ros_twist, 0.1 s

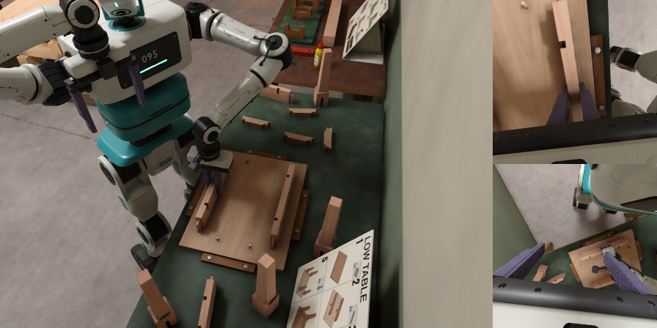R 252 -172 1199, 0 0 -100, 0 100 0, 128. L 349 12 829, 0 0 -100, -86 -50 0, 20. Base. Camera 989 -424 1765, -50 46 -73, 69 72 -3

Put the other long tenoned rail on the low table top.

right_twist: {linear: {x: 0.000, y: 0.000, z: 0.000}, angular: {x: 0.00, y: 0.00, z: 0.00}}
right_gripper: {position: 0.128}
left_twist: {linear: {x: 0.000, y: 0.000, z: -0.015}, angular: {x: 0.00, y: 0.00, z: 0.00}}
left_gripper: {position: 0.000}
cmd_vel: {linear: {x: 0.000, y: 0.000}, angular: {z: 0.00}}
